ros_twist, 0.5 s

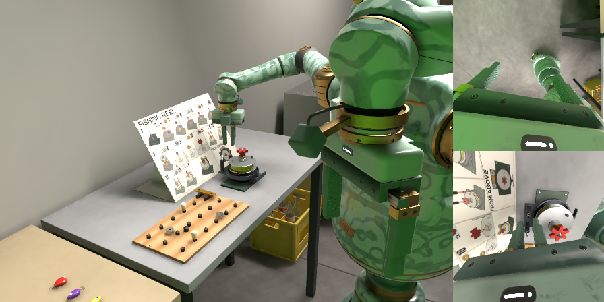R 247 -628 136, 1 0 -100, -84 54 -1, 18. L 390 372 401, 0 0 -100, 0 -100 0, 110. Base. Camera 639 707 670, -25 -89 -38, -96 29 -4

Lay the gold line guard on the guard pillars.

right_twist: {linear: {x: 0.069, y: 0.078, z: -0.012}, angular: {x: 0.01, y: 0.01, z: 0.67}}
right_gripper: {position: 0.026}
left_twist: {linear: {x: 0.000, y: 0.000, z: 0.000}, angular: {x: 0.00, y: 0.00, z: 0.00}}
left_gripper: {position: 0.110}
cmd_vel: {linear: {x: 0.000, y: 0.000}, angular: {z: 0.000}}
